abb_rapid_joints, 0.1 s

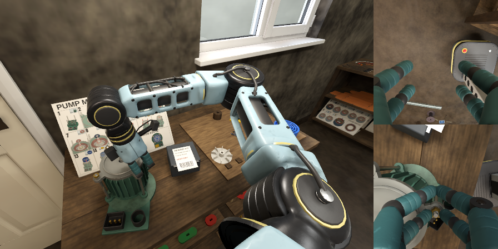R joints 107 52 -98 118 99 -99 -106, 402 -209 189, -3 -17 -99, -99 16 0, 0, tips 18 -6 130, 19 7 130, -19 13 131, -19 -13 131. L joints 129 102 -101 128 -79 115 -60, 303 400 241, 0 0 -100, 0 -100 0, 56, tips 19 36 131, 19 -36 131, -19 -37 131, -19 36 131. Torso joints 621. Base. Head -49 37. Camera 109 -65 574, 52 -60 -61, -76 -65 0
T_ROB_R: MoveAbsJ [107.3,52.3,-98.3,118.1,98.9,-99.3,-106.1], vmax, fine, tool0;
T_ROB_R: g_MoveTo 0.0;
T_ROB_R: Set_thumb [18.5,-5.8,130.4];
T_ROB_R: Set_index [18.6,7.3,130.2];
T_ROB_R: Set_middle [-18.6,12.5,131.0];
T_ROB_R: Set_ring [-18.6,-12.6,130.8];
T_ROB_L: MoveAbsJ [128.6,102.0,-101.1,128.2,-78.8,115.3,-60.3], vmax, fine, tool0;
T_ROB_L: g_MoveTo 56.3;
T_ROB_L: Set_thumb [18.8,36.0,131.0];
T_ROB_L: Set_index [18.6,-36.4,130.9];
T_ROB_L: Set_middle [-18.6,-36.5,130.9];
T_ROB_L: Set_ring [-18.6,36.3,131.0];
Set_torso [620.5];
Set_base [0.0,0.0,0.0];
Set_head [-49.4,37.5];

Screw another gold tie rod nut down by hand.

T_ROB_R: MoveAbsJ [107.9,52.1,-99.6,115.4,105.3,-98.8,-68.8], vmax, fine, tool0;
T_ROB_R: Set_thumb [18.5,-3.9,129.6];
T_ROB_R: Set_index [18.6,3.9,128.6];
T_ROB_R: Set_middle [-18.6,6.8,129.2];
T_ROB_R: Set_ring [-18.6,-7.2,129.4];
T_ROB_L: g_MoveTo 56.2;
T_ROB_L: Set_thumb [18.8,36.2,131.0];
T_ROB_L: Set_index [18.6,-36.6,130.9];
T_ROB_L: Set_middle [-18.6,-36.7,130.9];
T_ROB_L: Set_ring [-18.6,36.1,131.0];
Set_base [0.0,0.1,0.0];
Set_head [-49.3,37.5];
